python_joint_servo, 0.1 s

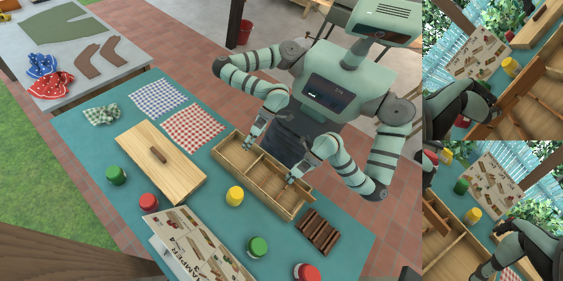R joints 78 54 -57 130 94 -121 127, 456 -105 980, 0 0 -100, 100 0 0, 81, tips 13 -10 103, 18 89 104, 3 90 105. L joints 48 33 -37 129 70 -132 105, 461 94 919, 8 -1 -100, -99 9 -8, 0, tips 13 -31 103, 18 -43 105, 2 -43 105. Torso joints 218. Base. Camera 934 40 1646, -44 -33 -83, -68 73 7
right.servo_j([1.358, 0.937, -0.992, 2.263, 1.632, -2.113, 2.210])
right.gripper.move(0.081)
right.move_thumb(0.013, -0.010, 0.103)
right.move_index(0.018, 0.089, 0.104)
right.move_middle(0.003, 0.090, 0.105)
left.servo_j([0.831, 0.580, -0.647, 2.247, 1.215, -2.301, 1.831])
left.gripper.move(0.000)
left.move_thumb(0.013, -0.031, 0.103)
left.move_index(0.018, -0.043, 0.105)
left.move_middle(0.002, -0.043, 0.105)
torso.move(0.218)
base.move(0.000, 0.000, 0.000)

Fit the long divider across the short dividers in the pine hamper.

left.servo_j([0.842, 0.520, -0.693, 2.216, 1.196, -2.380, 1.937])
left.move_thumb(0.018, -0.064, 0.084)
left.move_index(0.016, -0.021, 0.092)
left.move_middle(0.005, -0.030, 0.097)
